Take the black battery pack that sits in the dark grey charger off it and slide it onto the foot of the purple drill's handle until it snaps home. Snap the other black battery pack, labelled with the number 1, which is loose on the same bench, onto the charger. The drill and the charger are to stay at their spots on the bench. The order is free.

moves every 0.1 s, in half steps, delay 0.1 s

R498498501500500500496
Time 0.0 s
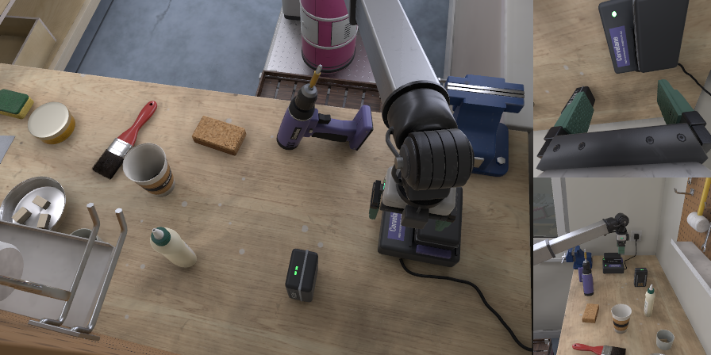C564 R541672311500600500598500478094e539630335

R498498514498500501500
R496500538495498504489
R495502567493498508500
R493502592490498511491
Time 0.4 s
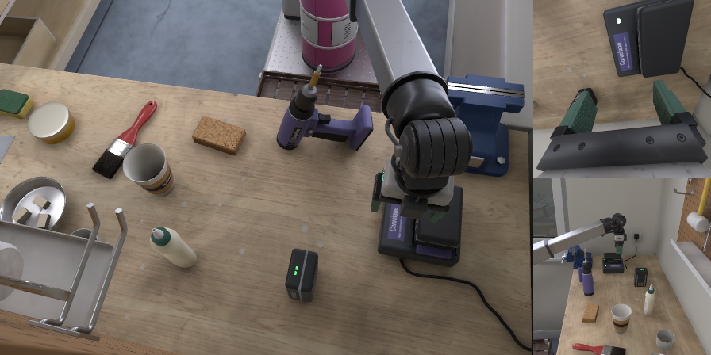C564 R541672316498600498598502479083e540630339

R493504610489496514500
R491504620490496516491
R491502624493498517500
R492502626497498517492
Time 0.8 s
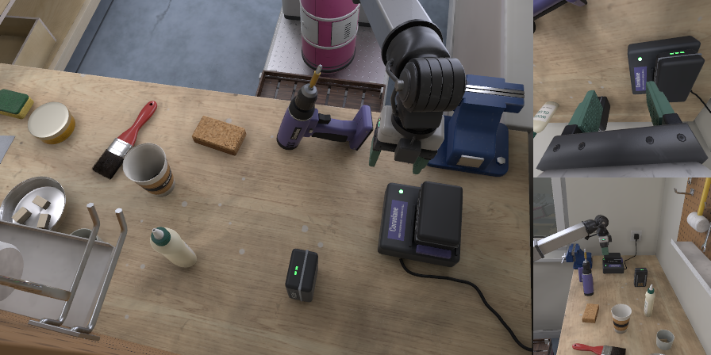C564 R540673339487599490598510481065e543632364

R492504622499498516500
R494506616501498515495
R491512597502498513500
R489524574503500510500
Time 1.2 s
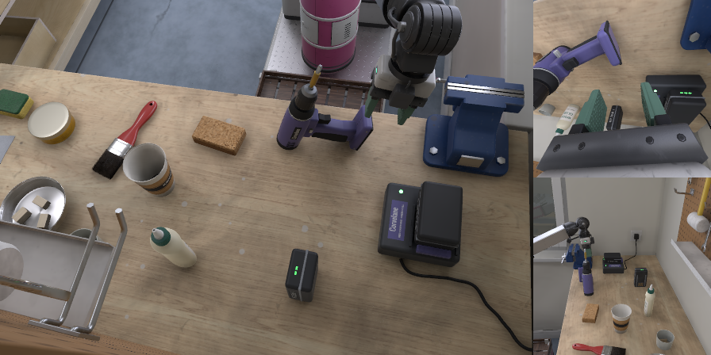C564 R538674365476597489596522482052e546635391

R489530545503500507500
R490532520504500503500
R492522502
R495510498
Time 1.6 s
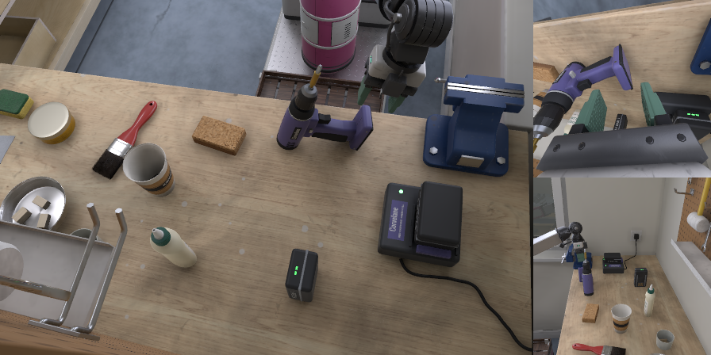C564 R536681373472596491595526483052e547642401

hold
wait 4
R497496499
hold
hold
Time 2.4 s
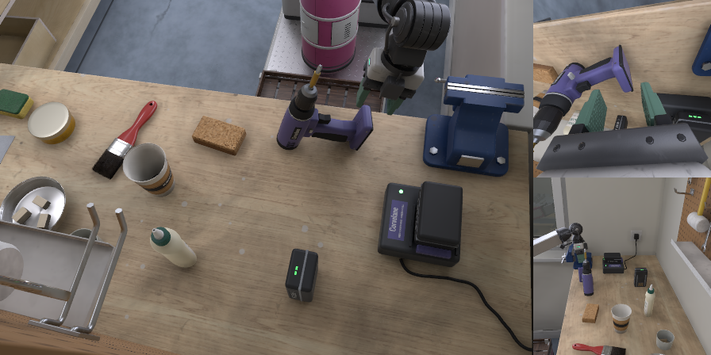C564 R536681373473596491595526483052e546643401

R497502499503500501500
R496512500505492502500
R493524499507482501500
R488538499507476501500
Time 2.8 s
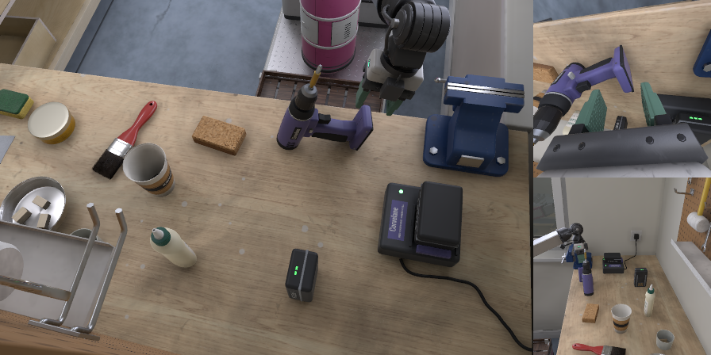C564 R535682373472596492595527485052e546644400

R483548497507478501500
R483552497504486500500
R485550496
R488540497
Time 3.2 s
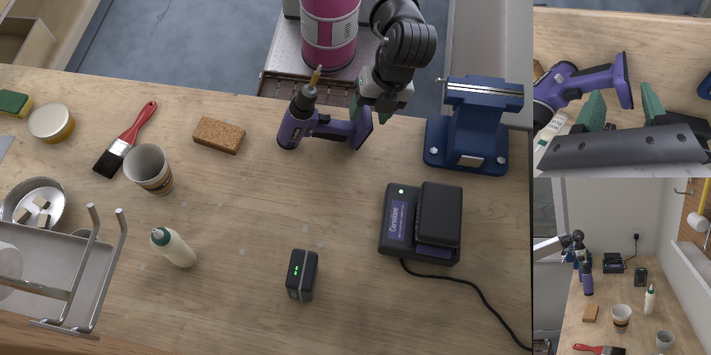C564 R533692372473596493596527500052e543652400

R489530496
R495514498
hold
R499500498500500500460
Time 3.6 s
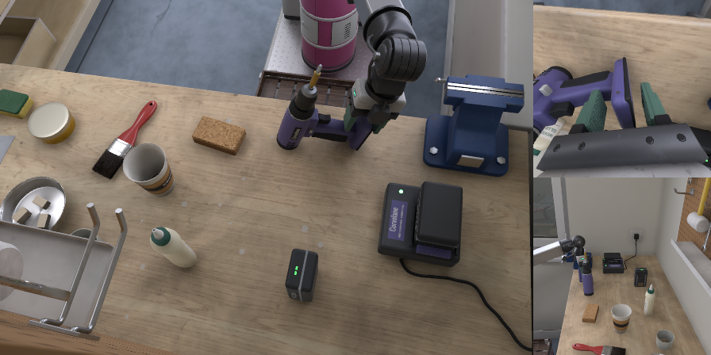C564 R531699372473596493596527501052e541658400

R499500498500500500460
R497500499500500500460
R498498501500500500480
hold
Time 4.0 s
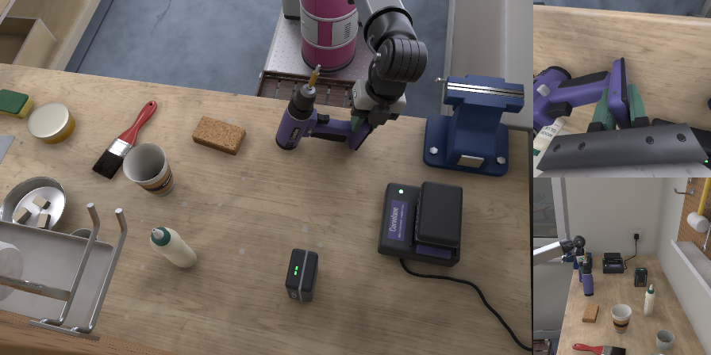C564 R531699371472596493596528501021e542659400

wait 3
R496480502499496498500
R494464505499492494500
R486456511501482488500
R477452518503472488500
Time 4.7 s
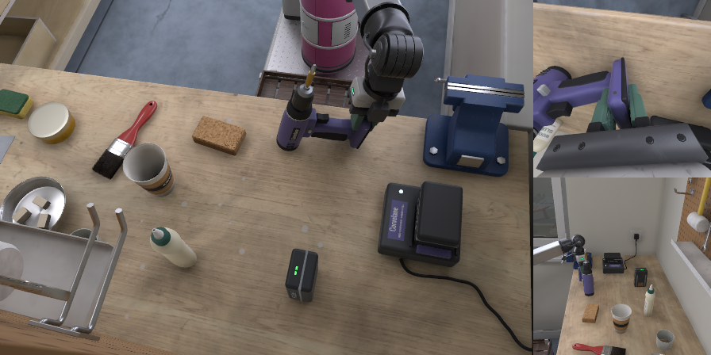C564 R531697372478597491597522504021e539656401

R469456519502464486500
R462462518502462486500
R456470515504460489500
R451472513505460491500
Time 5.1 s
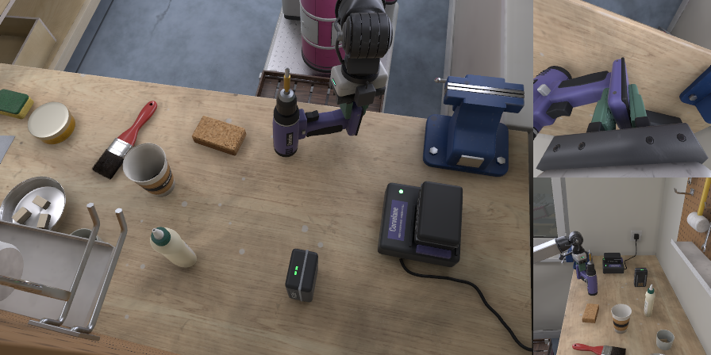C564 R525689376497600491596506529021e526648405

R443476512505460496500
R438480510502460499500
R433484508499460503500
R427488509495462504500
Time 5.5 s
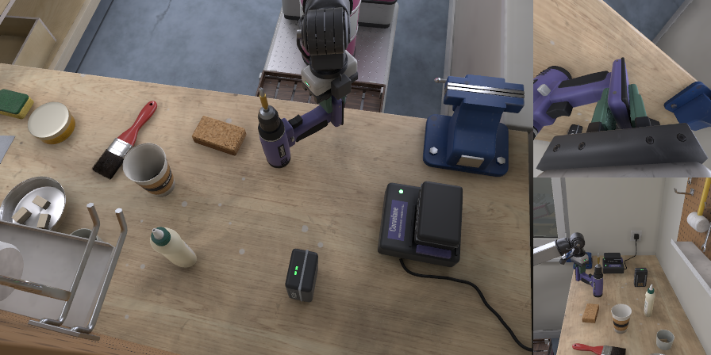C564 R514686378509600496582495556021e511645404

R421492507496466506500
R418492504496468506500
R414492501494470505500
R412492502494472505500
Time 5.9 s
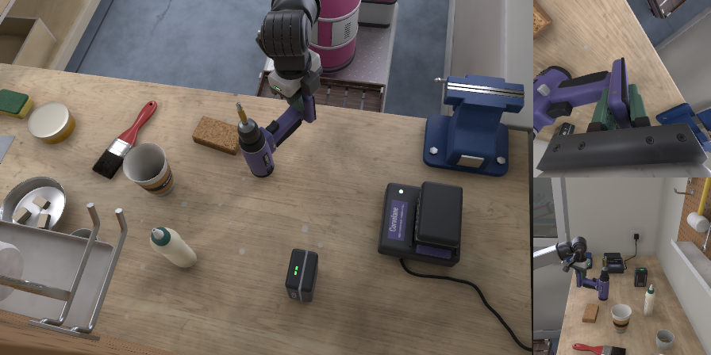C564 R498686380510599500564494576021e497645404

R411492500494476505500
R412492498494480505500
R412492498494482505500
R415492499494484505500
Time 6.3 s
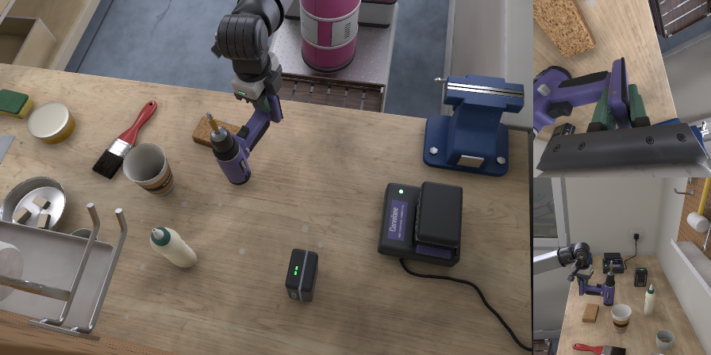C564 R479686380510599501549495587021e480645403

R424492499493488503500
R437492499495492503500
R455498499495494503500
R471502499493496503500
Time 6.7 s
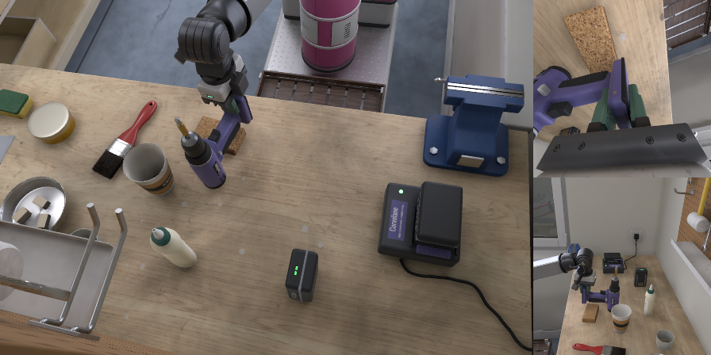C564 R463686380510599502540494591021e466645402

R486500498
hold
hold
R499492498491500504500
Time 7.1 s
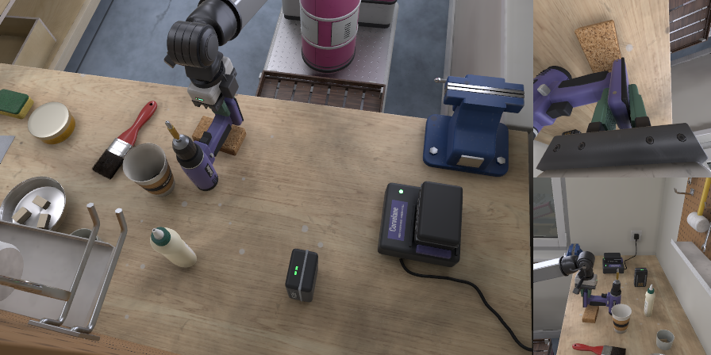C564 R459687380510600502538495592021e463646402

hold
R500492500491500504500
hold
hold
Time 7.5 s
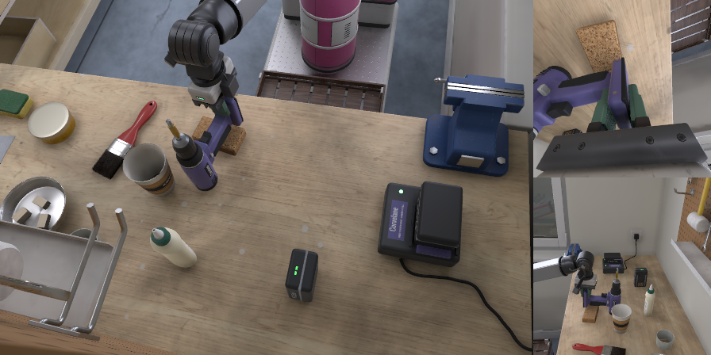C564 R459687380509600500538497592021e463646403

R500502500491500504500
R502510504487502506500
R503512507485502505500
R503508507485502505500
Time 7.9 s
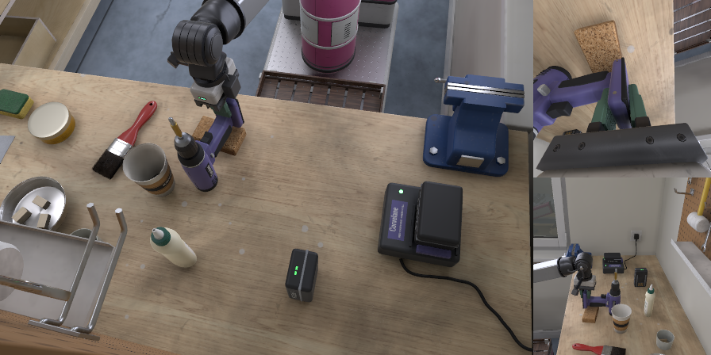C564 R460690381507600497539500592021e464648404

R501506506486500507500
R501504506486500507500
hold
R500502500
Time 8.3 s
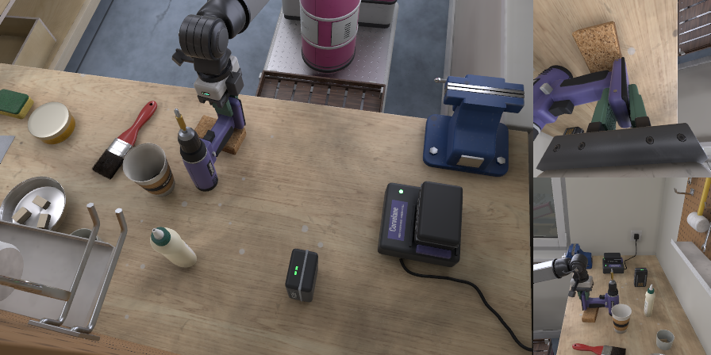C564 R460691382504599490539507592021e466650410

hold
hold
R500492500495500503500
hold
hold
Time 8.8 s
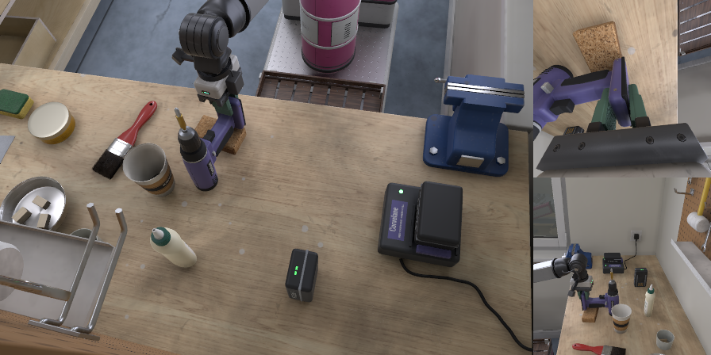C564 R460690382504599490539508592021e466649410

hold
R499506498500500500531
hold
R500506500
hold
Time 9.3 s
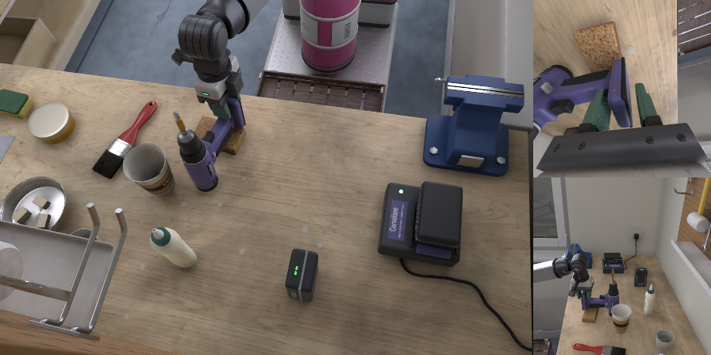C564 R460691382505600491539506592052e466649409

hold
R500484500500500500500
R499464503
R498444505
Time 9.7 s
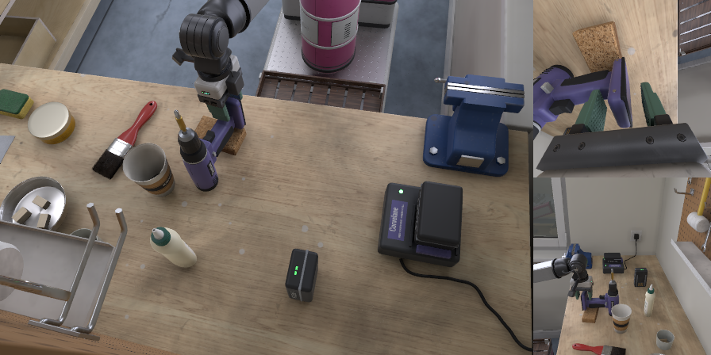C564 R460690382504599490539507592052e466649410

R496436506
R497450504
R498478501
hold
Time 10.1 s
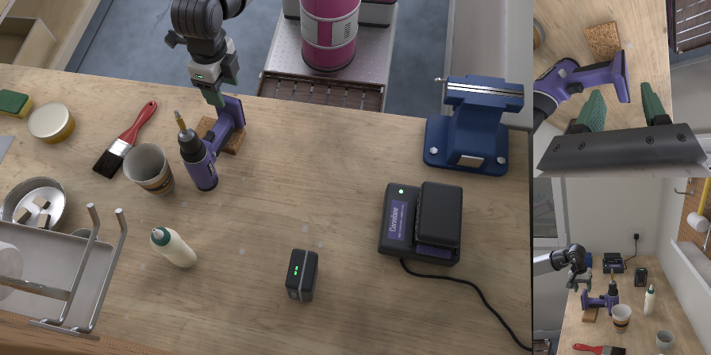C564 R459679384504599490539507592052e466639411

hold
R521498492496490502500
R545498483490480507505
R569496473486470513500
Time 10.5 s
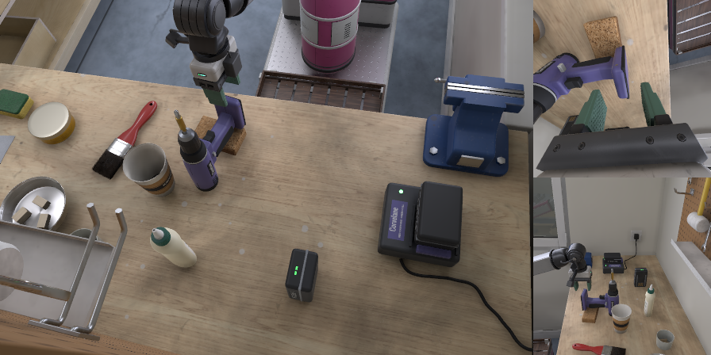C564 R462678382504599489535509593052e467638410

R585496468484464517508
R595496463482458518500
R600496463481456520504
R603496459482454522500
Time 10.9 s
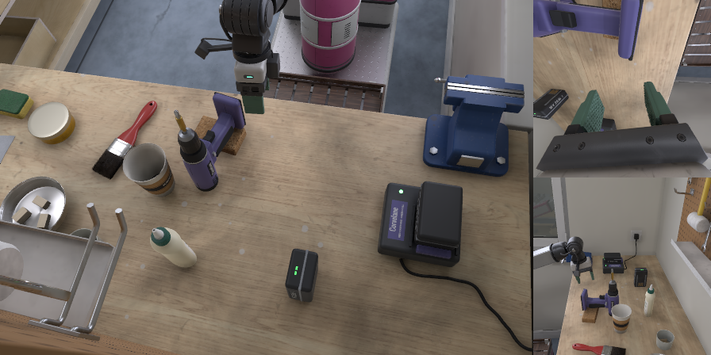C564 R480678376496597477506524597064e485639410

R603496459483456524504
R603496459482456527500
R601498460482456527503
R600498459484456527500
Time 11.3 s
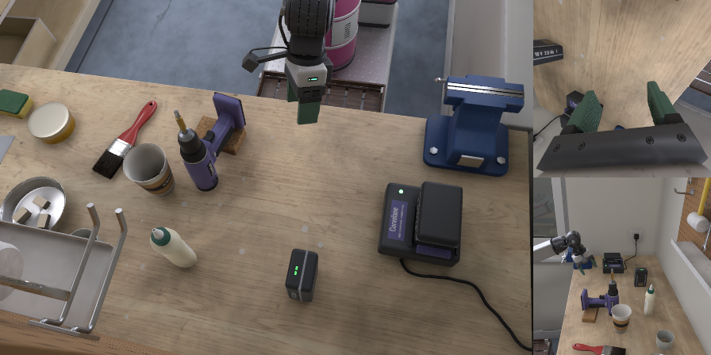C564 R503677367488592462470534589071e508641410

R599498457485458529504
R600498454483458530500
R600498454483458530505
R597500453483458530500
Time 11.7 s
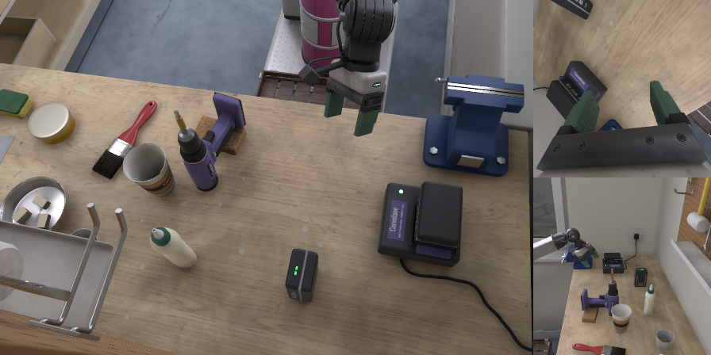C564 R524677358483583447437532571080e529644408

R596502451484460532505
R597502449483460533500
R597502449483462535506
R594504450485464534500
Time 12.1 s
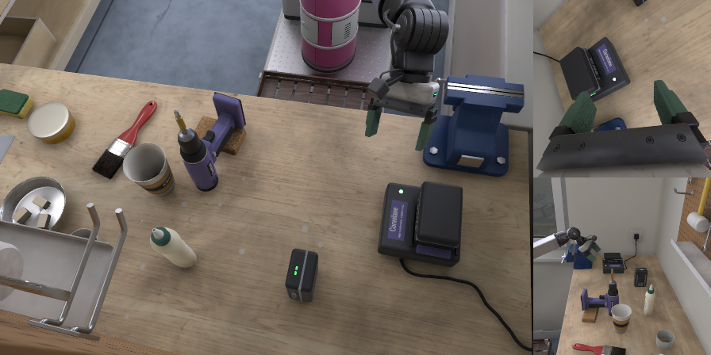C564 R545678347482572433413520545091e548649405

R587506449486468531503
R569510449486474527500
R550516452490482520500
R522518458494490512500
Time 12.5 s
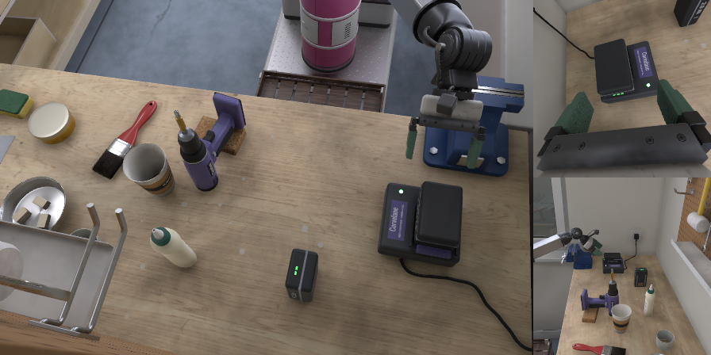C564 R562680337483561422403503524094e564656399

R505516469
R496510482
hold
hold
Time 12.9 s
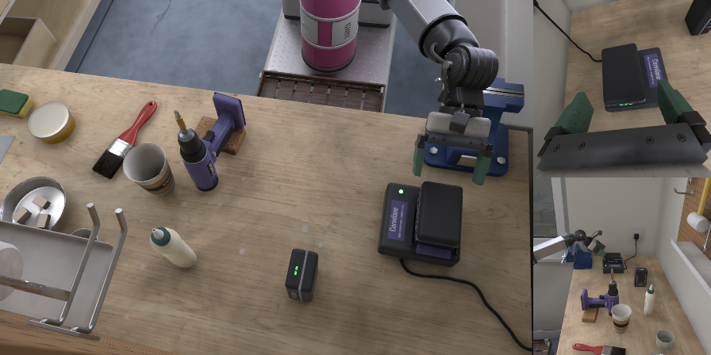C564 R564683331483559421402500521094e566660394

R498498501
R499502498
R496516482
R492530464
R488538452
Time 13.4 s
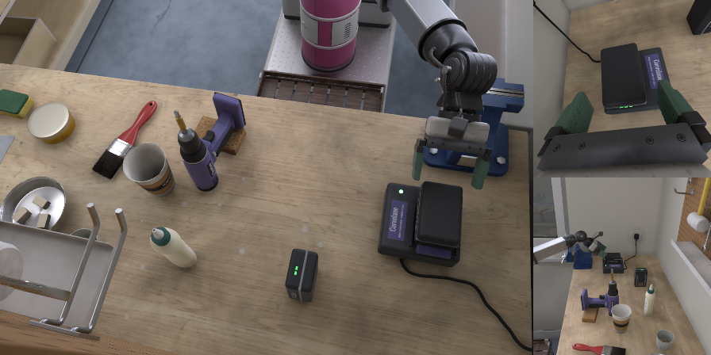C564 R564686329483559421402500521094e566661393

R487538451
R488530457
R490522469
R495512485
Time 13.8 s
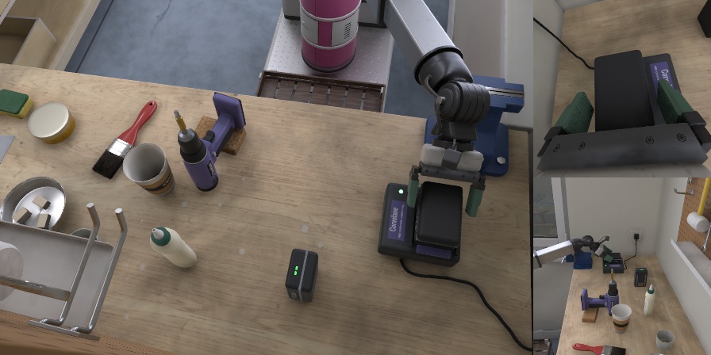C564 R561693319483559421402500521094e564668383

R497502495
hold
R498496501500502500460
R498498501500502500460
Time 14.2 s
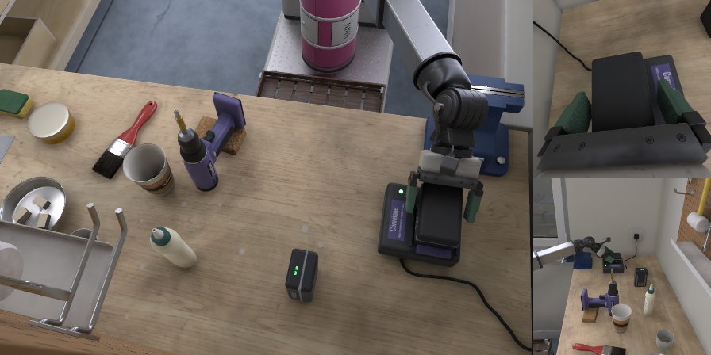C564 R561694318483559421402500521094e564670381

R500498500500500500460
R497498499500500500460
R497498499500500500490
R497498499500500500490
R497498499500500500490
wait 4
R497502499
R497506499
R497512499
R497516499
R499518503
R500520509
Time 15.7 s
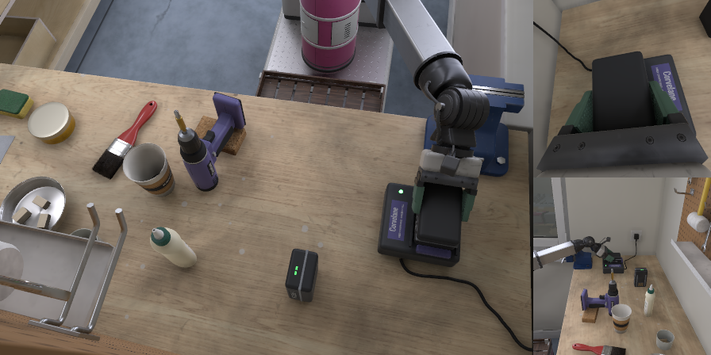C564 R561694318482559421402500522072e564670381

R500520513
R502520519
R502522523
R502522528
R501518520
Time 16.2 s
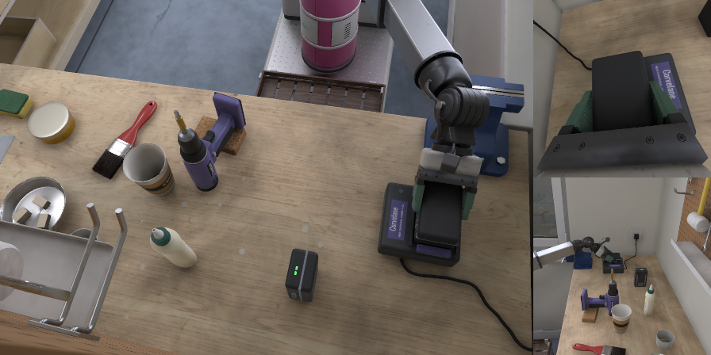C564 R562695320482558421402500522072e565670383

R501518511
hold
hold
R499498503
R500494504
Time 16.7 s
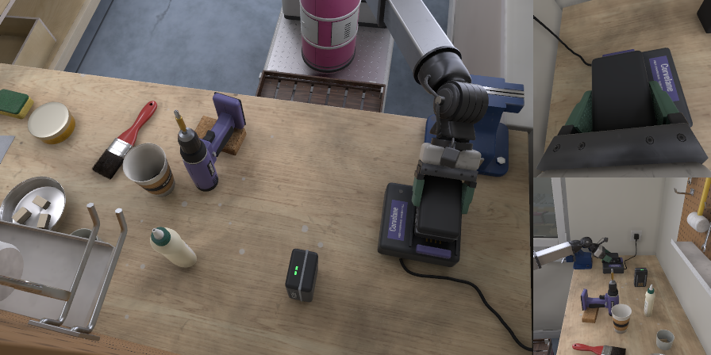C564 R562695322482558421402500522072e565670385

R500472504
R497448504499502498500
R484444512498510486500
R469454524494522474500
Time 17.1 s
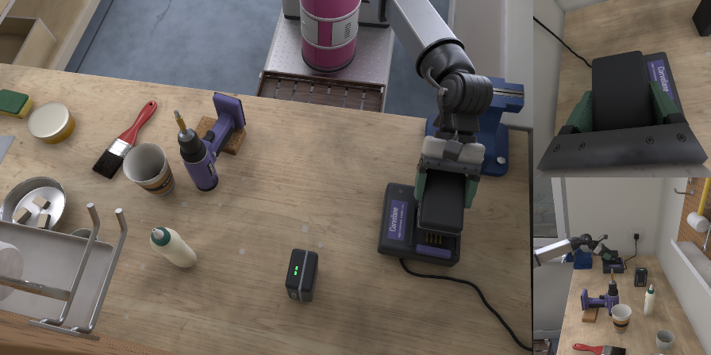C564 R562688323482559421403502523072e565666385

R457470536493534461500
R451482541492540455500
R447486543490542452500
R446488544490542452500
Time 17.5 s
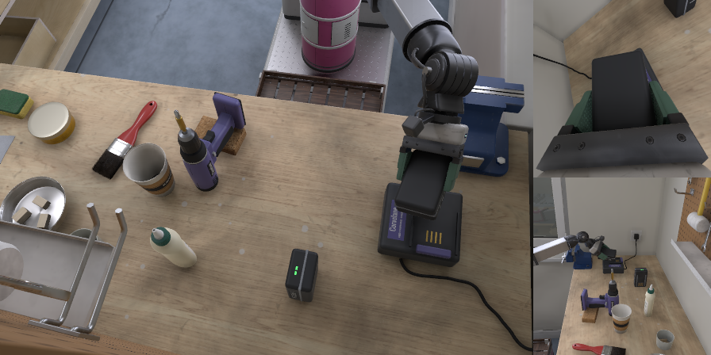C564 R553683330480561423416530545072e559660391

R446490544491544453500
R447490543491544453500
R447492543490544452500
R447492543490544452500
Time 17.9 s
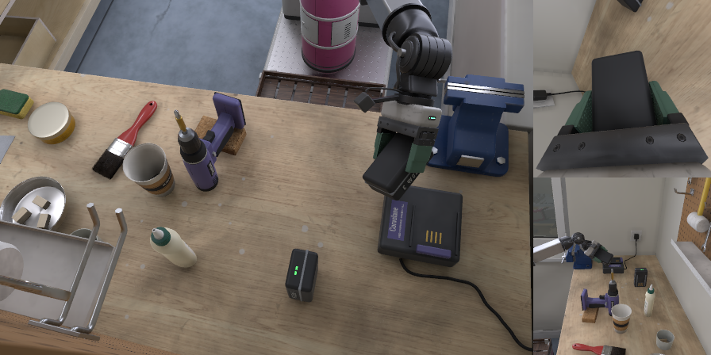C564 R542682339478563426450558564072e550657399

R447494543491544453500
R447494543489546454500
R447496543489546454500
R449498542489546454500
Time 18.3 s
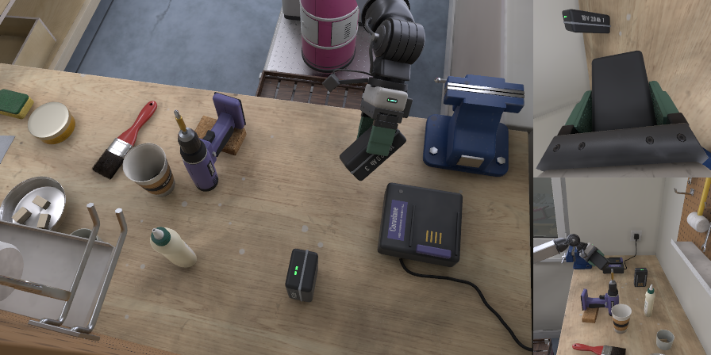C564 R531681349476566428496573568072e541656407

R447498543489546454500
R449498542489546454500
R447496543489546454500
R449496542490546456500
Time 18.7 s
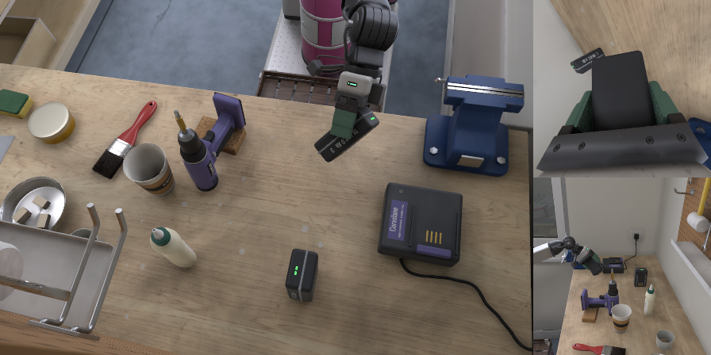C564 R520681358475569432542571556072e532655414

R449498542490546456500
R449500542490548456500
R449498542490548456500
R450498544491548458500
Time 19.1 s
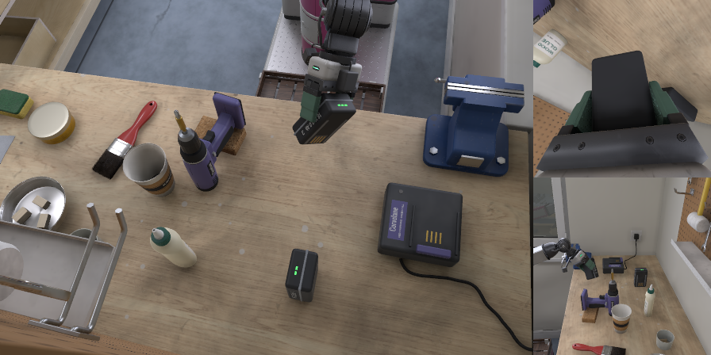C564 R509682367475572435578554530072e523654421

R449498542489550459500
R449498542489550459500
R451498541490548460500
R455498540491546462500
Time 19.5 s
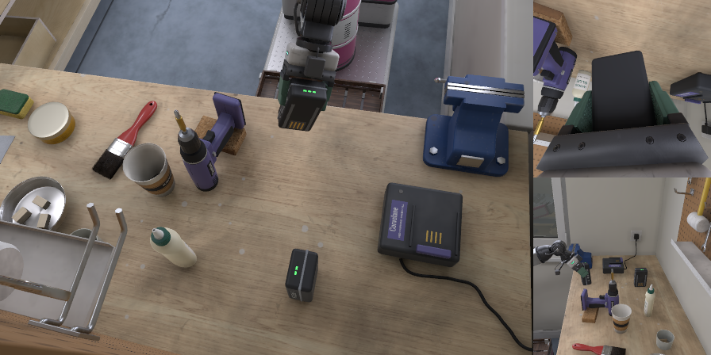C564 R498682376475575439596528495072e514653429

R460500533492540469500
R468498526495532476500
R475498521496526482500
R481496516496520487500
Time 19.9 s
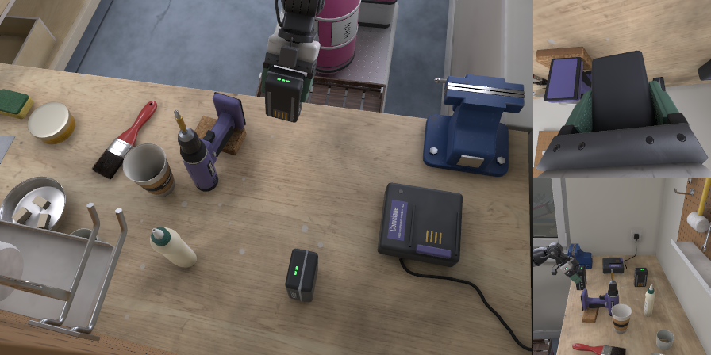C564 R491682382475578442594506468072e507653434

R491496509498510492500
hold
hold
R475494508498500501500
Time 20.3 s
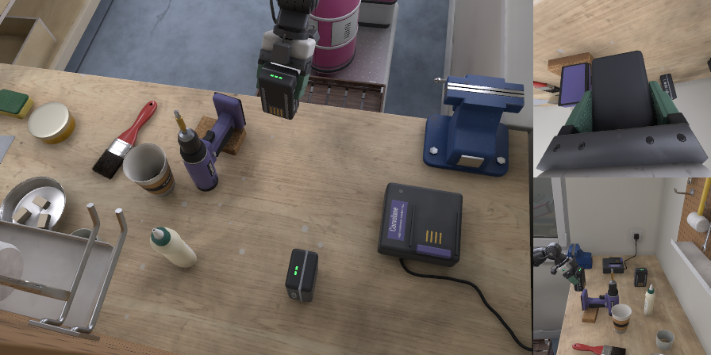C564 R489682384476578443592501461072e505652435

R446492517
R427490524
R422488527498500501500
R424492526498502501500
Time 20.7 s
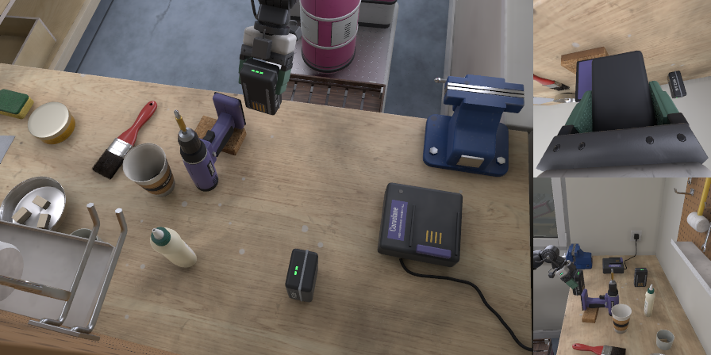C564 R477681388476578442592500461072e497652438

R430498520
R448514507
R467528496
R485536492
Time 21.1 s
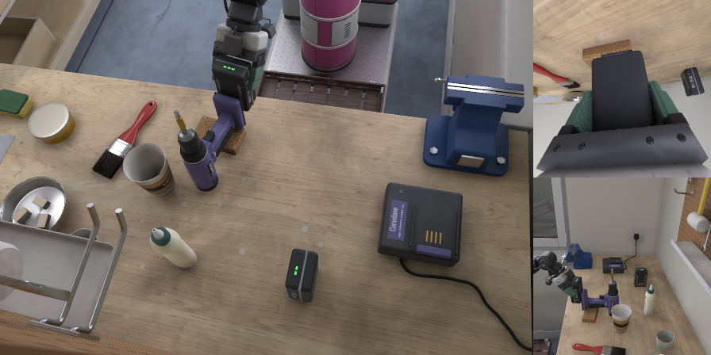C564 R464683391475577442592500461072e485653442

R494536492498500501500
R497534495
R499532498
R499526498
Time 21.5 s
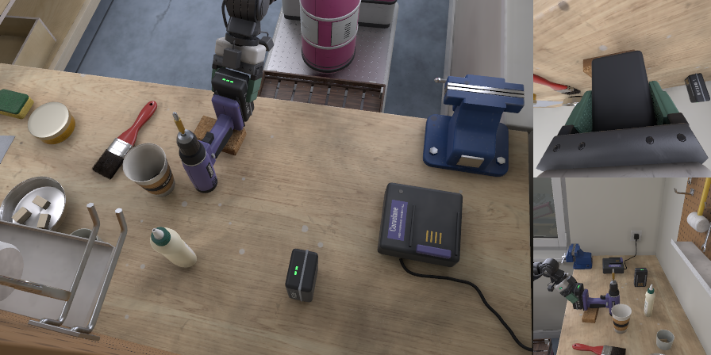C564 R463691390475577441592500461072e483660441

R499520498
R499518498
R500518500
R500514500
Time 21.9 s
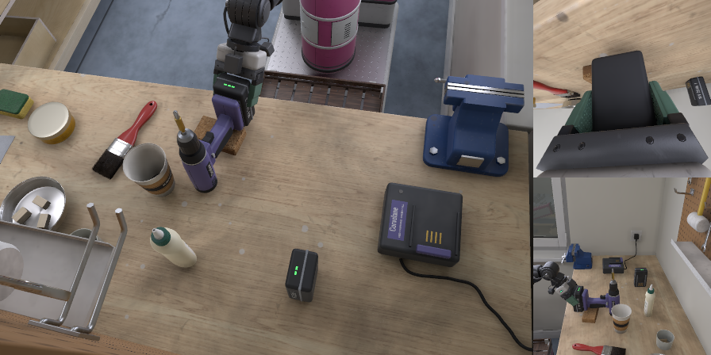C564 R463694389475577441592500461072e483664441

R500506500
R500500500
R499494498
hold
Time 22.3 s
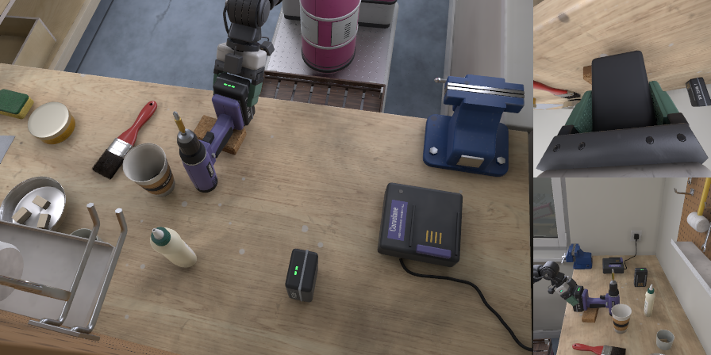C564 R463694390475578442592500461072e483663441

hold
R500498500
R499502498496500500522
hold
hold
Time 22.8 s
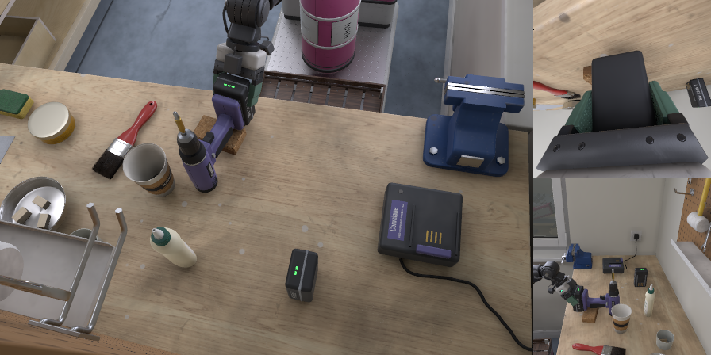C564 R463694390476578443592500461072e483663441

hold
R502498504498500501500
R508478516
R513456532
